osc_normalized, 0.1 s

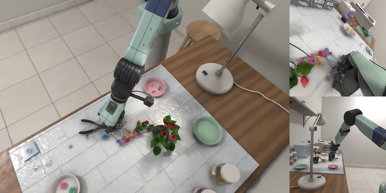R 442 -590 -4, 0 0 -100, 30 -95 0, 1, tips 18 35 107, 18 58 108, 6 43 74, -10 40 66, -21 39 60. Camera 660 -637 606, -37 31 -88, 59 81 4

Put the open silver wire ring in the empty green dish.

[-0.003, -0.001, 0.000, -0.006, 0.010, 0.013, 0.96, 0.000, 0.000, 0.000, 0.000, 0.000, 0.000, 0.000, 0.000, 0.000, 0.000, 0.000, 0.000, 0.000, 0.000, 0.000]
